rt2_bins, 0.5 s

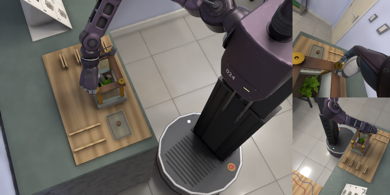R 398 -363 1037, 0 0 -100, 70 71 0, 11, tips 12 22 104, 13 53 105, 5 36 59, -8 34 54, -18 34 47. Base. Camera 592 127 2066, -28 -31 -91, -77 64 2

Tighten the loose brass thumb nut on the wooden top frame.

0 128 128 128 128 128 128 206 118 118 130 135 138 130 128 128 128 128 128 128 128 128 128 128 128 128
